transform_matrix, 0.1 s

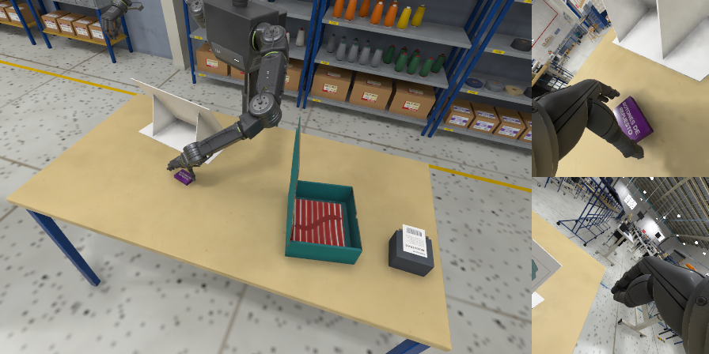R 403 -418 385, 29 11 -95, 89 33 31, 0, tips 9 35 104, 18 40 105, 3 43 106, -11 42 102, -23 44 92. L 516 144 33, 0 -3 -100, -12 99 -3, 81, tips 12 15 101, 17 -90 104, 3 -95 103, -11 -95 99, -23 -92 83. Base. Camera 956 918 906, -55 -43 -72, -67 74 7
right matrix: -0.344 0.892 0.292 0.403 0.939 0.327 0.108 -0.418 0.001 0.312 -0.950 0.385; gripper: 0.000; thumb: 0.009 0.035 0.104; index: 0.018 0.040 0.105; middle: 0.003 0.043 0.106; ring: -0.011 0.042 0.102; little: -0.023 0.044 0.092
left matrix: -0.993 -0.122 -0.003 0.516 -0.122 0.992 -0.027 0.144 0.006 -0.026 -1.000 0.033; gripper: 0.081; thumb: 0.012 0.015 0.101; index: 0.017 -0.090 0.104; middle: 0.003 -0.095 0.103; ring: -0.011 -0.095 0.099; little: -0.023 -0.092 0.083
base: 0.000 0.000 0.000

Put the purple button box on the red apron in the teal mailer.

right matrix: -0.345 0.892 0.293 0.403 0.939 0.327 0.108 -0.418 0.001 0.312 -0.950 0.385; thumb: 0.008 0.037 0.103; index: 0.018 0.039 0.104; middle: 0.004 0.040 0.104; ring: -0.011 0.043 0.102
left matrix: -0.992 -0.123 0.002 0.516 -0.124 0.992 -0.024 0.144 0.001 -0.024 -1.000 0.016; index: 0.018 -0.093 0.102; middle: 0.004 -0.095 0.102
